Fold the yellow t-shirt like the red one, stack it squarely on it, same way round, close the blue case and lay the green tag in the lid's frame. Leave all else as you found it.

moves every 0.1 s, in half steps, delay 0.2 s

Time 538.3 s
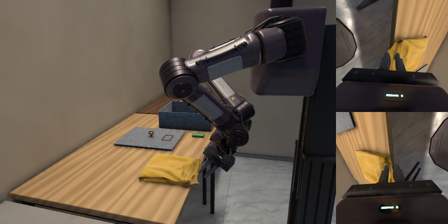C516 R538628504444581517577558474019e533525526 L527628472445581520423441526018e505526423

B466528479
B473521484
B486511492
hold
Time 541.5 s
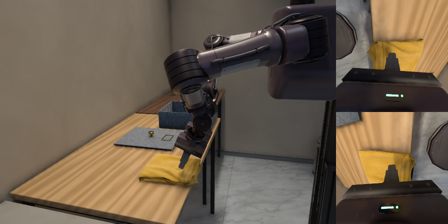C516 R516622510465593509589537471000e556509560 L505622478466593513411464529000e510519406

R489508504 L489508504
R492512503 L491512504e500502513
R494514504 L492514503
R494518504 L494516504
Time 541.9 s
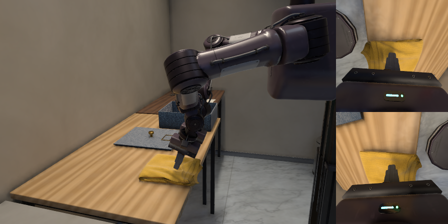C516 R512624511467594509589534471000e556510559 L502624479468594512411466529000e510519407

R494520504e504526500 L495520502
R496520503e507530504 L497520501
R499518502 L499520502
R500518500 L499518502
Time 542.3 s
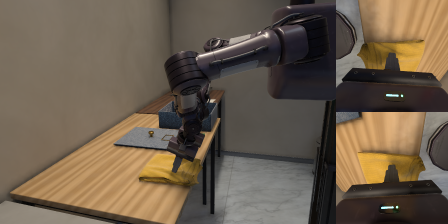C516 R511628512467594509589534471000e556515559 L500628480468594512411466529000e511521409

R500518500 L498516499
R500516500 L501516498
R501508498 L503510499
R503502499
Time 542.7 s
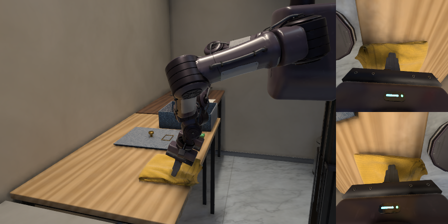C516 R510632512467594509589534471000e556517558 L500632480468594513411466529000e511523410

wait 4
L501498498
hold
L500498500
hold
hold
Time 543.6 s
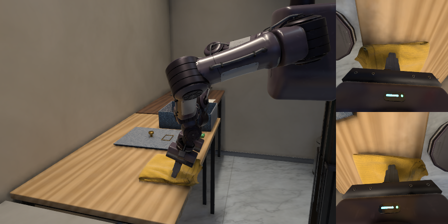C516 R510633512467594509589534471000e556518558 L500633480468594513411466529000e511524410

R502500501
hold
R502502501 L501500498
L501502498
R501502498
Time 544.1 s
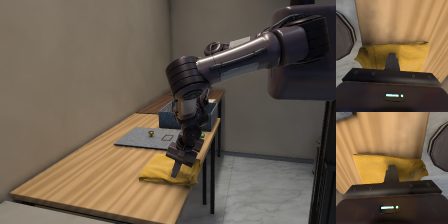C516 R510633512467594509589534471000e556518558 L500633480468594513411466529000e511524410

R501502498
R500502500
L502500501
R500502500
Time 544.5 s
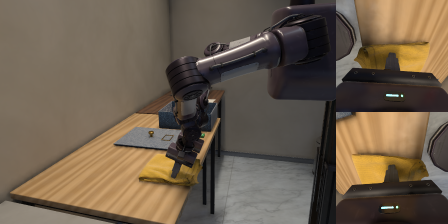C516 R510634512467594509589534471000e556518558 L500633480468594513411466529000e511524410

hold
R500502500 L500500500
hold
L503500499
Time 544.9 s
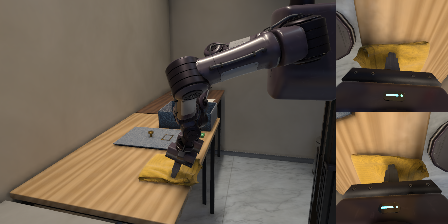C516 R510635512467594509589534471000e556519558 L499634480468594513411466529000e511524410

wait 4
R502500501 L500500500
hold
R500502500
L503500499
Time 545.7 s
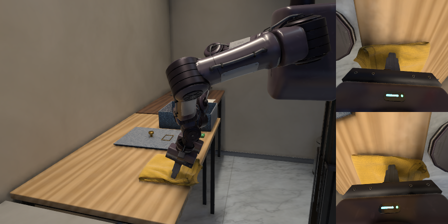C516 R510635512467594509589534471000e556519558 L499634480468594513411466529000e512524410

L500502500
R503500499
hold
hold
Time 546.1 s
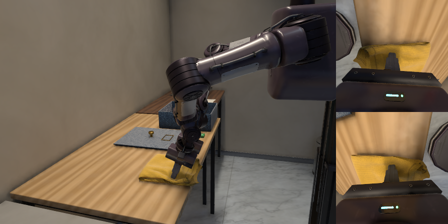C516 R509635512467594509589534471000e556519558 L499634480468594513411466529000e512524410

R500502500 L503500499
L501502498
hold
hold
hold
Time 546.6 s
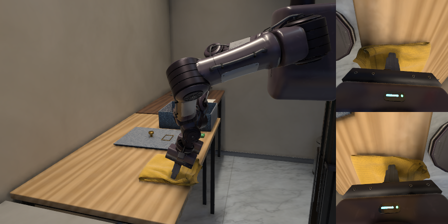C516 R509635512467594509589534471000e556519557 L499635480468594513411466529000e512525410

L502500501
R503502499 L502502501
R503504499
L503502499
R503504499 L503504499
R504504500 L503502499
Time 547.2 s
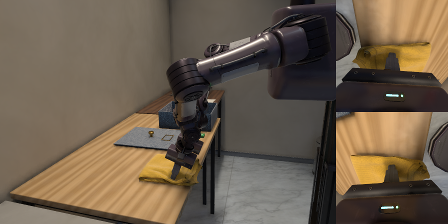C516 R509636512467594509589534471000e556520557 L499635480468594513411466529000e512525410

R507504499 L505500498
R508504497 L508502497
R511504496 L511502496
R515504496 L511502496
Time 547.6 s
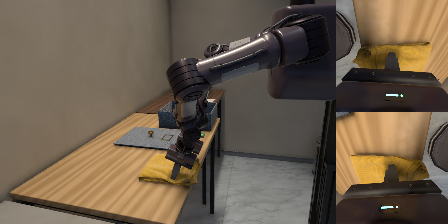C516 R510636512466594509589535471000e556520558 L500635480468594513411465529000e512525410

R516506495 L513504496
R518506496 L514504494
R518508496 L516504495498500499500
R520508497 L516506495
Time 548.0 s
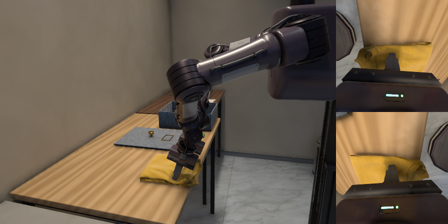C516 R511636511466594509589535471000e557520558 L501636480467594513411465529000e512526410

R521508495 L516506495
L512506495
R509508500
hold
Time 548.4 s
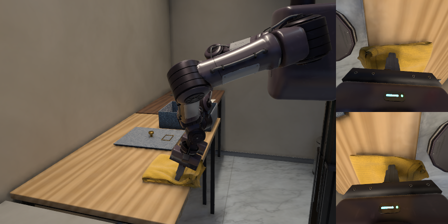C516 R514636510466594509589535471000e557520558 L504636479467594512411465529000e512526410

hold
L506504496
hold
R512508499 L506506496
R514508498 L510506494
R517508497 L514506494
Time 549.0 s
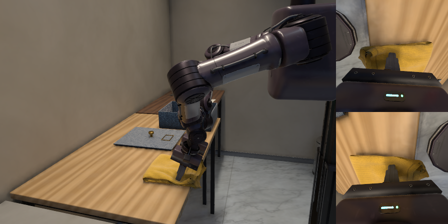C516 R514636510466594509589535471000e557521558 L504636479467594512411465529000e512526410

R520508497 L515506492
R519510498 L515506492
R517510497 L514508494
R517510497 L514508494
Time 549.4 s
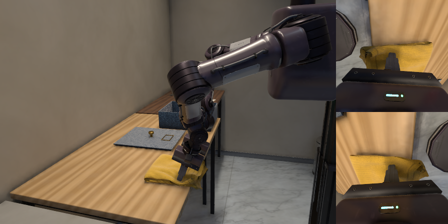C516 R516636509466594509589535471000e557521559 L506636478467594512411465529000e512527409

R518510496 L517506493
R520510497 L517508493
R520510497 L516508495
R519510498 L517508493
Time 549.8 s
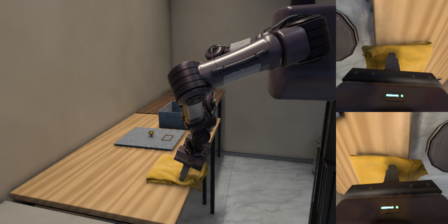C516 R518636509466594509589535471000e558521559 L508636477467594512411465529000e512527408

R519510498 L515508492
R517510497 L514508494
hold
hold
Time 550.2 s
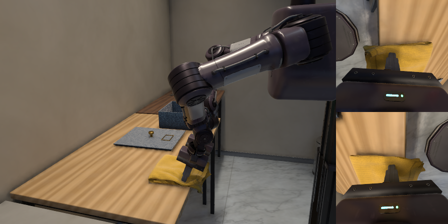C516 R520636508466594509589535471000e558522559 L510636477467594512411465529000e513527408

hold
R509492500501500498500 L505490494500500500500
R511474501 L505470494
R506460501503500504500 L503458495501500503500
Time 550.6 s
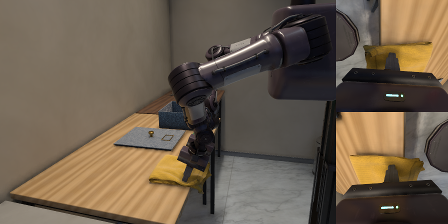C516 R521635508466594509589535471000e558521559 L511635476467594512411465529000e513527407

R507454499504500506500 L504456496504500506500
R513456496504500511500e498478504 L511456496504500511500e496480496
R517458493504500513500 L516456495504498513500
R524458492505500516500 L526458493505500516500
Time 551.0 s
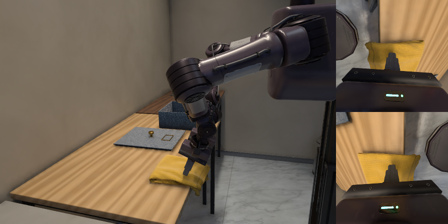C516 R523626508462592511587540472000e558517562 L512626475463592514413460529000e512523404

R529460492506500514500 L532462489504500515500
R522476493504500509500 L522476493502500510500
hold
hold
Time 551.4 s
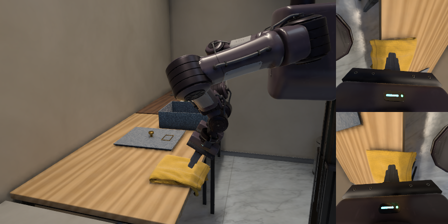C516 R528618506453587514583549474000e558516561 L517618474454587517417451527000e512523403

hold
hold
hold
L504498500
